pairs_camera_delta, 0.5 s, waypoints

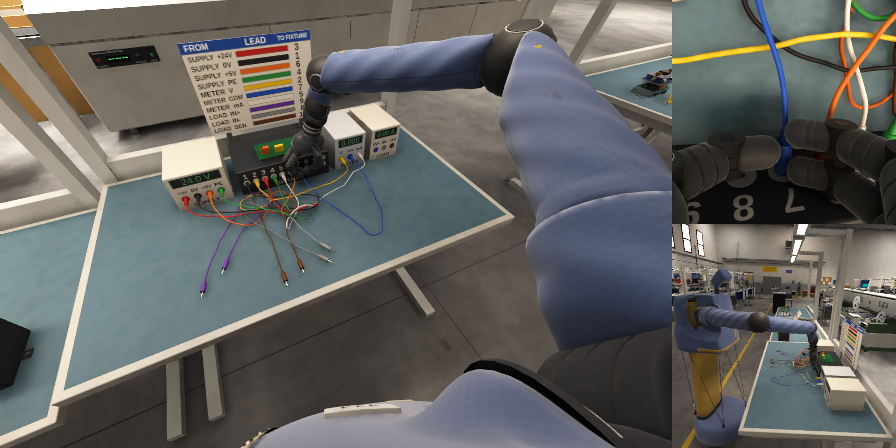R -129 -186 956, -28 61 74, -88 14 -45, 3, tips 0 -14 159, 15 10 160, -15 13 161. Base. Head -15 48. Camera 639, 0 -67 -75

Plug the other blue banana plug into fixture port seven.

position x=+1 y=+1 z=+0 rotation rx=+0.0 ry=+0.0 rz=-0.1 grip=+16 thumb thumb_x=+0 thumb_y=-9 thumb_z=+1 index index_x=+0 index_y=+12 index_z=+0 middle middle_x=+0 middle_y=+8 middle_z=-1
